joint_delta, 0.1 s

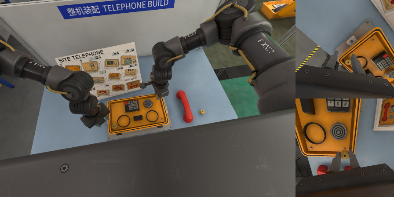R joints 84 15 -119 105 -61 -13 -107, 435 -125 919, 0 0 -100, 96 27 0, 25. L joints 85 21 -125 129 -63 -26 -132, 331 181 932, 0 0 -100, 57 -82 0, 40. Torso joints 883. Base. Camera 112 -10 1558, 44 -8 -90, -17 -99 0

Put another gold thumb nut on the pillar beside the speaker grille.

R495500498495503497497490 L500501500500500500500500 B500500500
